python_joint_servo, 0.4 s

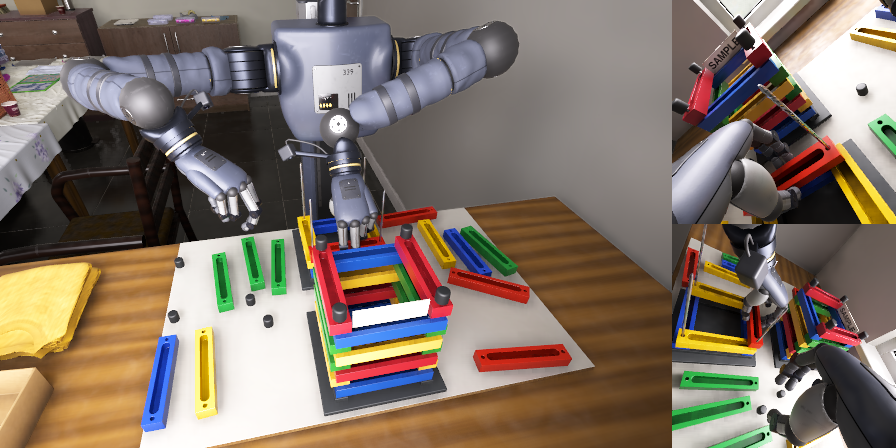R joints 103 69 -95 106 111 -62 -24, 504 -262 174, 0 0 -100, 53 85 0, 30, tips 15 26 123, 24 70 125, 6 71 125, -10 40 65, -21 39 59. L joints 107 4 -112 99 66 -73 103, 520 -69 89, 1 2 -100, -100 -1 -1, 28, tips 14 -24 124, 23 -67 125, 6 -67 126, -10 -42 56, -22 -42 51. Torso joints 646. Base. Camera 1057 -193 564, -78 15 -61, 20 98 0
right.servo_j([1.798, 1.208, -1.652, 1.847, 1.934, -1.078, -0.423])
right.gripper.move(0.030)
right.move_thumb(0.015, 0.026, 0.123)
right.move_index(0.024, 0.070, 0.125)
right.move_middle(0.006, 0.071, 0.125)
right.move_ring(-0.010, 0.040, 0.065)
right.move_little(-0.021, 0.039, 0.059)
left.servo_j([1.876, 0.071, -1.958, 1.729, 1.145, -1.265, 1.794])
left.gripper.move(0.028)
left.move_thumb(0.014, -0.024, 0.124)
left.move_index(0.023, -0.067, 0.125)
left.move_middle(0.006, -0.067, 0.126)
left.move_ring(-0.010, -0.042, 0.056)
left.move_little(-0.022, -0.042, 0.051)
torso.move(0.646)
base.move(0.000, 0.000, 0.000)

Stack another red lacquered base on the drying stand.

right.servo_j([1.740, 1.241, -1.704, 1.879, 2.061, -1.085, -0.772])
right.gripper.move(0.036)
right.move_thumb(0.015, 0.021, 0.125)
right.move_index(0.023, 0.072, 0.126)
right.move_middle(0.006, 0.073, 0.126)
right.move_ring(-0.010, 0.040, 0.066)
left.servo_j([1.997, 0.114, -1.841, 1.713, 1.304, -1.331, 1.664])
left.gripper.move(0.042)
left.move_thumb(0.015, -0.017, 0.124)
left.move_index(0.023, -0.075, 0.125)
left.move_middle(0.006, -0.075, 0.126)
left.move_ring(-0.010, -0.040, 0.062)
left.move_little(-0.021, -0.040, 0.056)
